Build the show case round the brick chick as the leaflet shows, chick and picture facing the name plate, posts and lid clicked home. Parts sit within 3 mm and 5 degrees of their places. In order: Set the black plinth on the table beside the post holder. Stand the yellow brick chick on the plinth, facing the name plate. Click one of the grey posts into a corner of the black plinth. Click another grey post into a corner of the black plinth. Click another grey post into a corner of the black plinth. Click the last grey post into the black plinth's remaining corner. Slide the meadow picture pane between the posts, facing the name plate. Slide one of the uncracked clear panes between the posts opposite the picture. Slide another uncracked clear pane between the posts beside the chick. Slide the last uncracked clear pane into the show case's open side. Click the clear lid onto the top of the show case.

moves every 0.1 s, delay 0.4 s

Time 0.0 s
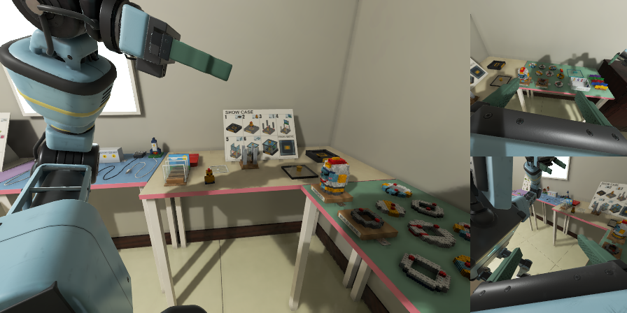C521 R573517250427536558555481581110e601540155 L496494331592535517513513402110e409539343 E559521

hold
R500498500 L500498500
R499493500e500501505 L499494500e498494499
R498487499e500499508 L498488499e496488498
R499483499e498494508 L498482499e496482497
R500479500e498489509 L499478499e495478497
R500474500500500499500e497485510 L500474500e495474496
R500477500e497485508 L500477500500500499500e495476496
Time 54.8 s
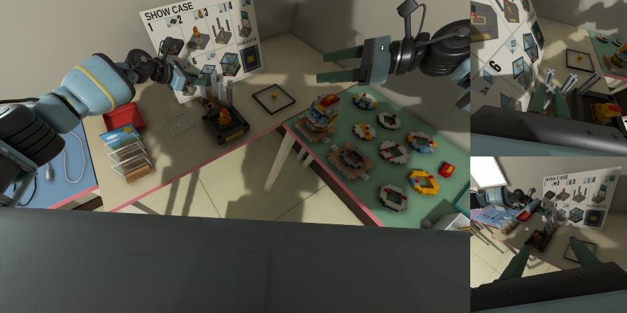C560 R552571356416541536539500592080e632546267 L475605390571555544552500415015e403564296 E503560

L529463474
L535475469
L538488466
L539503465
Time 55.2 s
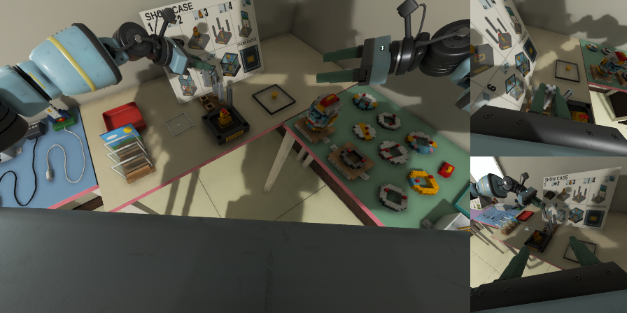C560 R552571356416541536539500592080e632546267 L482585383571555544553500415015e397550296 E503560

L537515466
L533529470
L527539476
L521543481
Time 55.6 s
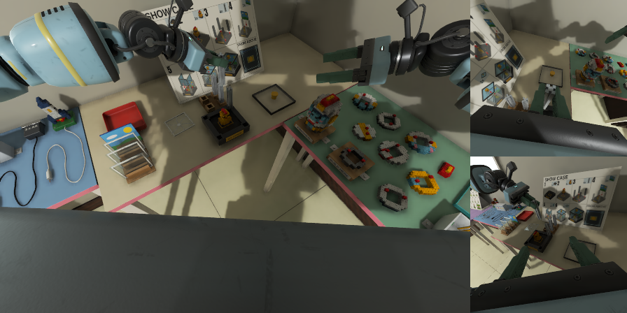C560 R552571356416541536539500592080e632546267 L498580369571555545553501415015e397541297 E503560

L516541485
L511532489e508525499
L507520493500500500500
L503510497
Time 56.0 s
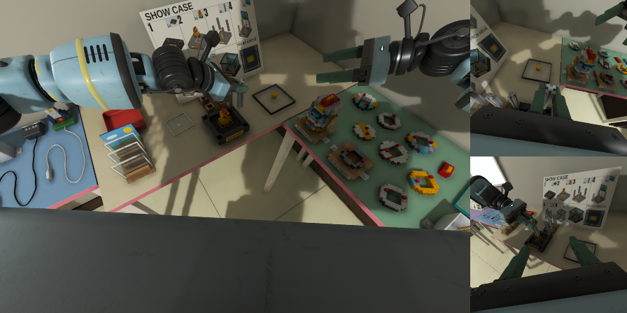C560 R552571356416541536539500592080e632546267 L510595358571555544553500415015e402550299 E503560

L501504499
hold
hold
hold
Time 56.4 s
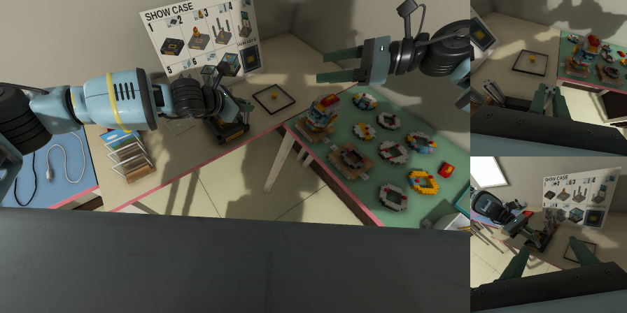C560 R552572356416541536539500592080e632546267 L514605354571554544553500415015e405558299 E503560

L499501502499500500500
L498502504
L498505504499499500500
L499508501
L500510500
L500510500
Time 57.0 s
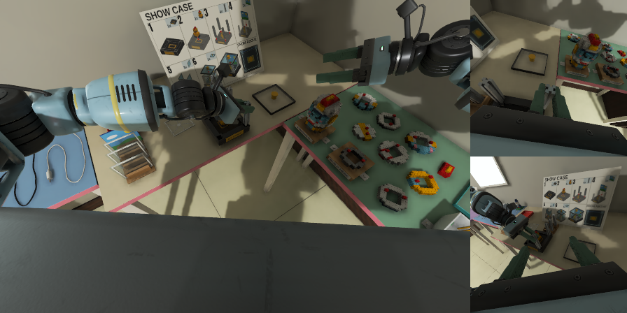C560 R552572356416541536539500592080e632546267 L513605355571555544553499415015e405558299 E503560

L500513500
L500514500
L499517500500500501500
L499521500
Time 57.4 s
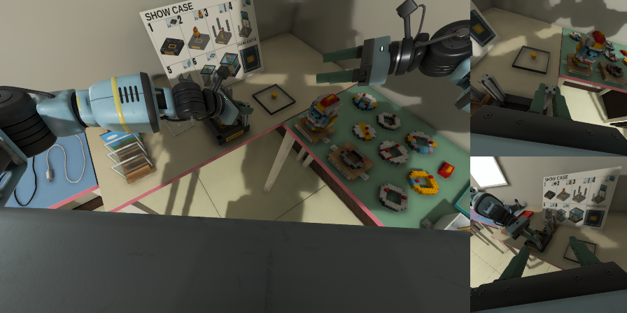C560 R552572356416541536539500592080e632546267 L513608356571555544554499416015e406560299 E503560

L499522500
L499520500
L499514500
L499507500e502494503
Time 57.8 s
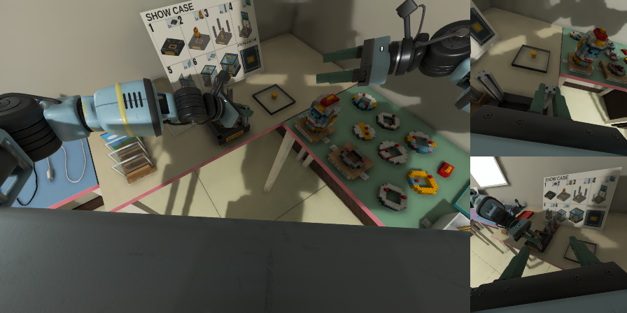C560 R552571356416541536539500592080e632546267 L513610356572554545553500415016e406563299 E503560

L499502500
L499497500
L499496500
hold
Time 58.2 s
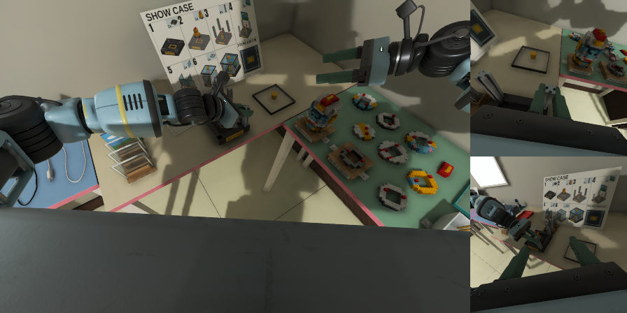C560 R552572356416541536539500592080e632546267 L513610356572553545553500415015e405562299 E503560

hold
hold
hold
L500500500
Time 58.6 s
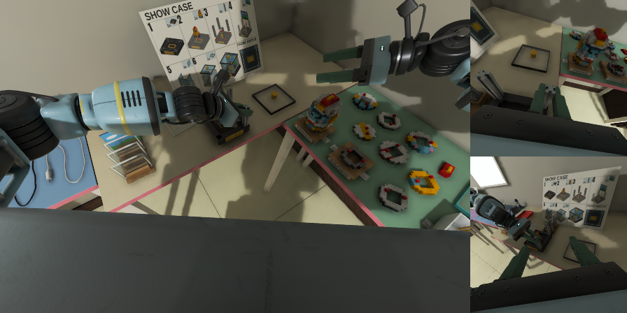C560 R552571356416541536539500592080e632546266 L513609355571555544553498415015e406560299 E503560

L500501500501500501519
hold
L499502499
hold
L500502500
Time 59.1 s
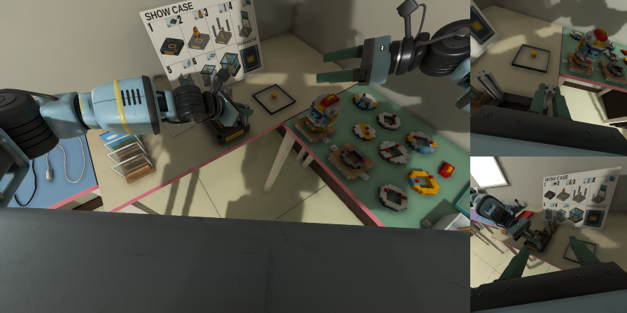C560 R552571356416541536539500592080e632546266 L513609355571555544554498416016e406561299 E503560

hold
hold
hold
L500492500
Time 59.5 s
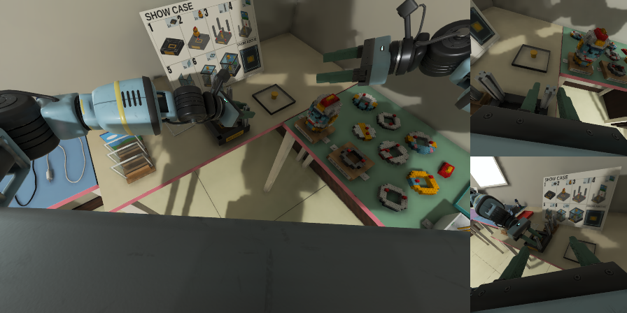C560 R552571356416541536539500592080e632546267 L513609355571555545554499416034e406561299 E503560

L500482500
L499470502
L496465505e495471504
L486472517500501500500e494467503
L476487530
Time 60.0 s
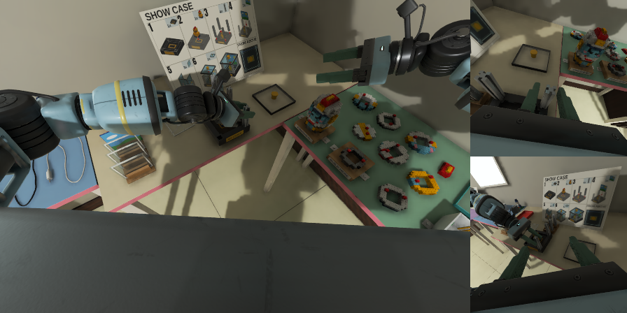C560 R552571356416541536539500592080e632546267 L513607356571555544554499416034e405559299 E503560

L470495538e497487500
L469499538501500500500e495507497
L469501538
L470503536
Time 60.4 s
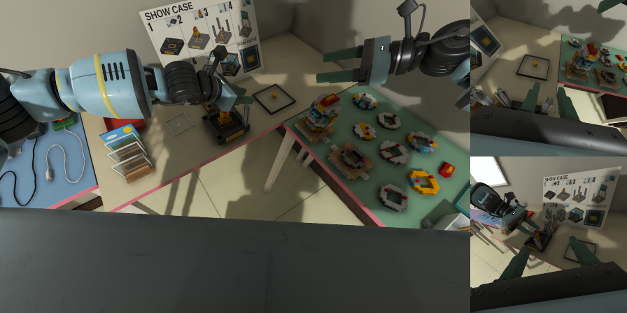C560 R552571356416541536539500592080e632546267 L509595361571555544553499415034e403546300 E503560

L476508530
L482518522
L490519512
L496514505
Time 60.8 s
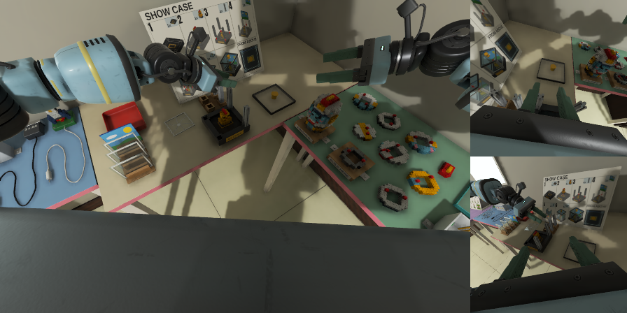C560 R552571356416541536539500592080e632546267 L496595377571555544553500415034e402552299 E503560

L500507501
hold
hold
hold
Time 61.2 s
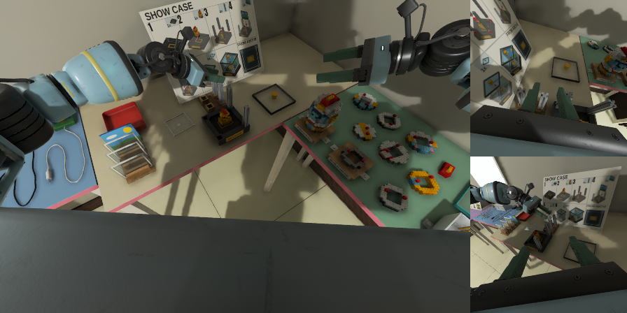C560 R552571356416541536539500592080e632546266 L489601385571555544552500415034e405559299 E503560

hold
L503507502
L506515503
L506520503
L504520502
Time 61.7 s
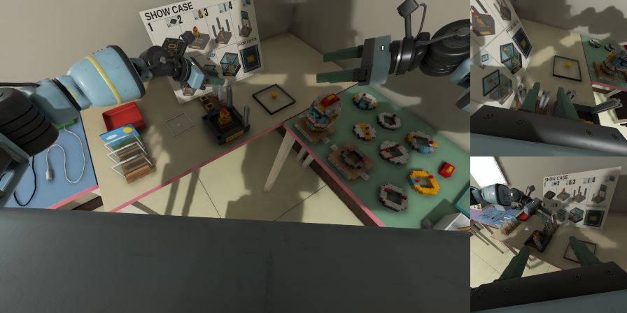C560 R552571356416541536539500592080e632546266 L489602386571555544553500415034e405559299 E503560

L501517501
L500513500
L500507500
hold
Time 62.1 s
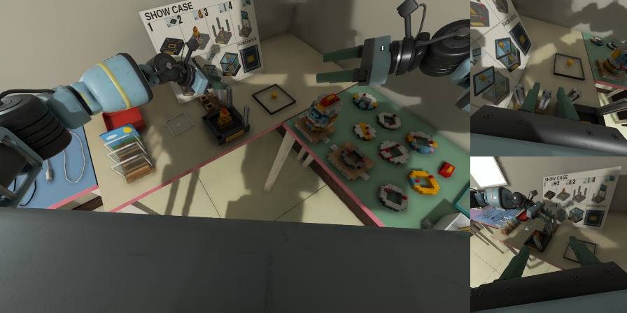C560 R552571356416541536539500592080e632546266 L491610387571555544552500415034e410564299 E503560

hold
L500500500500500500466
hold
hold
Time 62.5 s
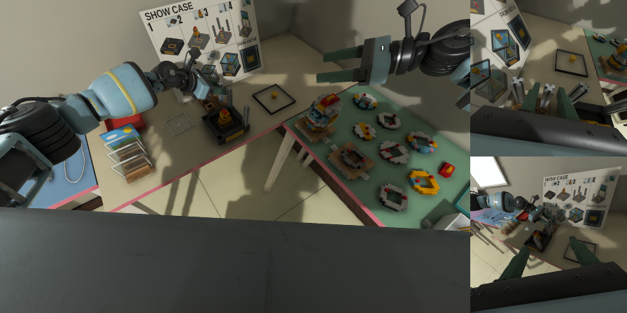C560 R552571356416541536539500592080e632546267 L491613387571554544553500415034e411567299 E503560

hold
hold
hold
hold
hold
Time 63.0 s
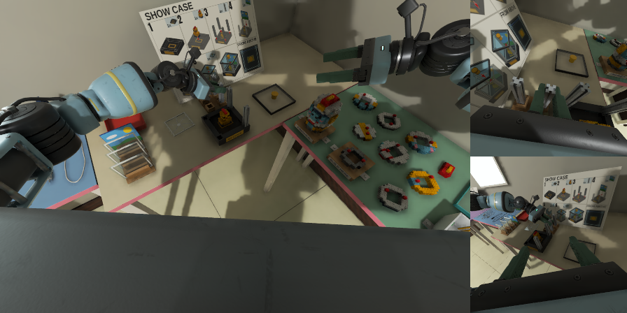C560 R552571356416541536539500592080e632546267 L491613387571554544553500415015e411567299 E503560

L500491500
L499481499
L494473491
L489472481
L482481469
L478491461
L478501462500500499500e463486480
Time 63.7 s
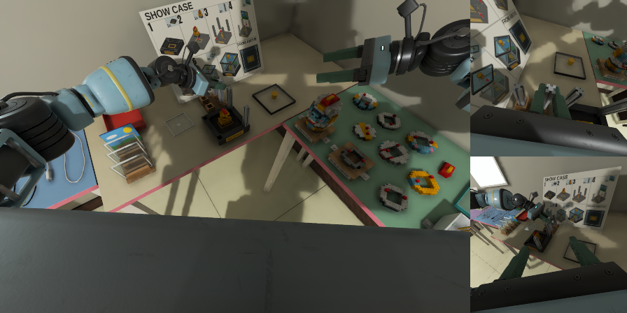C560 R552571356416541536539500592080e632546266 L490606385571555544553500415015e406562299 E503560

L481507467e471490482
L487509477500500500500e481497486
L493507486
L497504494
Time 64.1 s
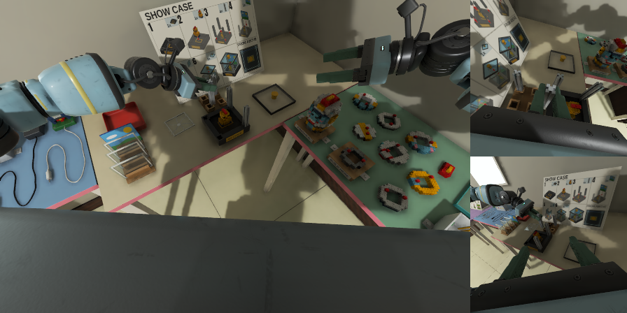C560 R552571356416541536539500592080e632546267 L482601371571554545553500415015e390554291 E503560

L499502498
hold
hold
hold
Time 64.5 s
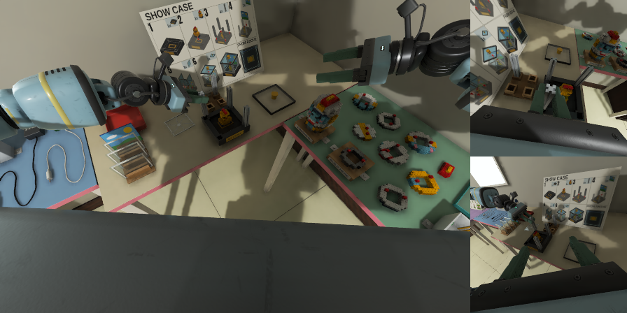C560 R552571356416541536539500592080e632546267 L478604364571554545553500415015e384553287 E503560

L500501499499500500500
L500503498
L500506499
L500508500
L501509500
L500511500
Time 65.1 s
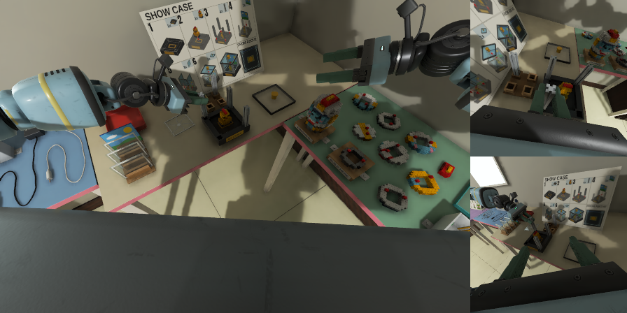C560 R552571356416541536539500592080e632546267 L478605363571555544553499415015e384553287 E503560

L500514500
L500515500500499500500
L499517500
L500521500
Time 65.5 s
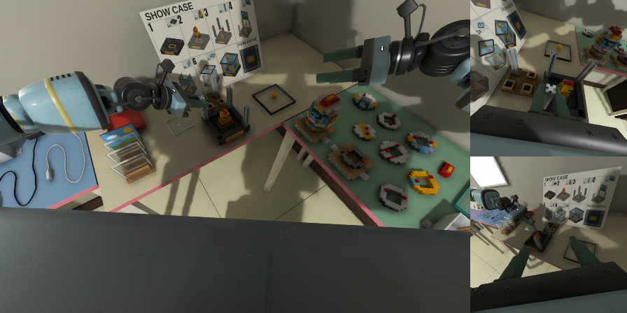C560 R552571356416541536539500592080e632546267 L478609363571555544553499415015e385556287 E503560

L500522500
L499520499
L499514499
L500507499
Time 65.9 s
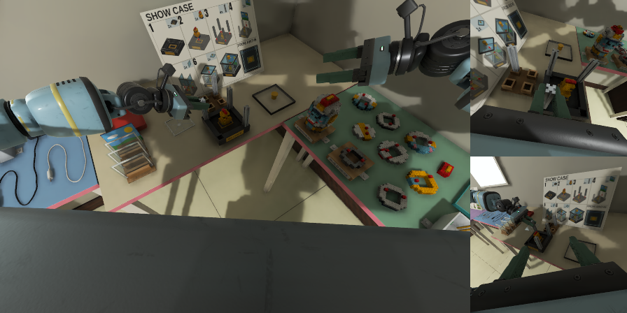C560 R552571356416541536539500592080e632546267 L478610364572553546554500416016e385558288 E503560

L500501500
L500497500
L500496500
hold
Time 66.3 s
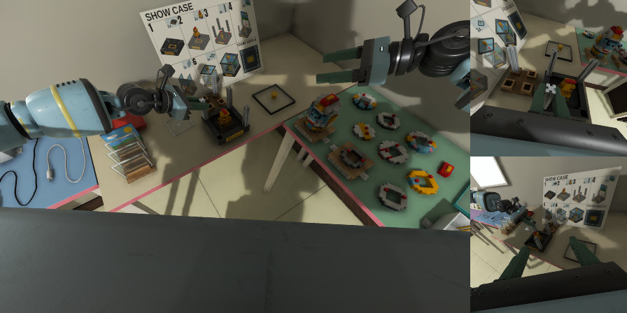C560 R552572356416541536539500592080e632546267 L478610363572553546554500416015e385557287 E503560

hold
hold
hold
L499500499
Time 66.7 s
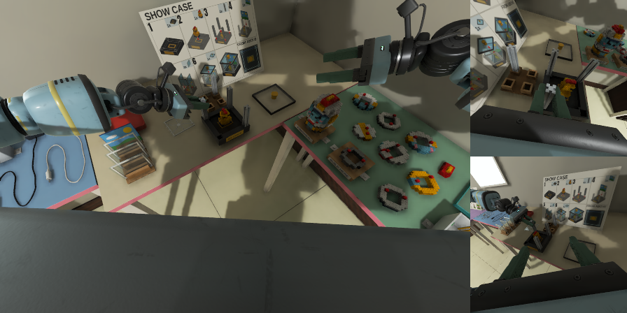C560 R552571356416541536539500592080e632546266 L478610363571555545554499416015e385556287 E503560

L499502499500500500519
hold
hold
hold
hold
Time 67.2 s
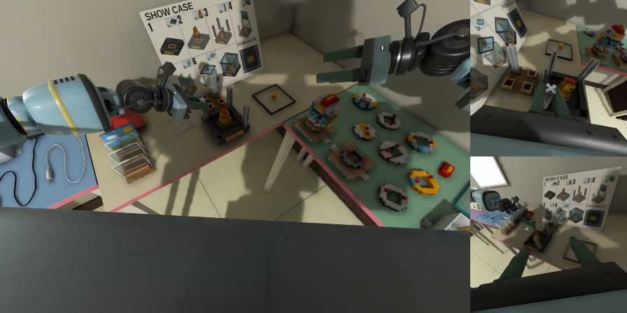C560 R552571356416541536539500592080e632546267 L478610363571554545554499416015e385556287 E503560

hold
L501491500
L501480501
L501468503500501500500
L501464508500502500500
